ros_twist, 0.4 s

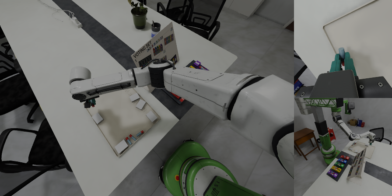R 883 253 97, 7 27 -96, -21 -94 -28, 12. Base. Head -42 65. Camera 487 155 657, 31 -28 -91, -67 -74 0

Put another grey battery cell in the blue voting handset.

twist: {linear: {x: -0.170, y: -0.201, z: 0.008}, angular: {x: 0.00, y: 0.00, z: 0.10}}
gripper: {position: 0.000}
cmd_vel: {linear: {x: 0.000, y: 0.000}, angular: {z: 0.000}}
head: {pan: 0.00, tilt: 0.00}
